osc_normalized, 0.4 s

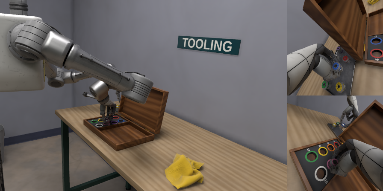R 465 85 47, 0 0 -100, 81 59 0, 24, tips 15 29 134, 26 69 136, 7 70 135, -11 47 60. L 651 277 90, 0 0 -100, -79 62 0, 24, tips 15 -30 134, 27 -70 136, 7 -69 135, -11 -46 61. Base. Camera 21 -1076 534, 49 84 -26, 87 -49 7

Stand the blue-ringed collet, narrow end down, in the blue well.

[0.001, -0.002, -0.001, 0.000, 0.000, 0.000, 0.82, 0.000, -0.044, 0.019, 0.006, 0.026, 0.010, -0.002, 0.020, 0.008, 0.000, 0.000, 0.000, -0.011, 0.011, 0.002, -0.009, -0.010, -0.014, 0.83, 0.000, 0.019, 0.006, -0.003, -0.007, 0.001, 0.001, -0.007, 0.001, 0.000, 0.000, 0.000, 0.000, 0.000, 0.000]
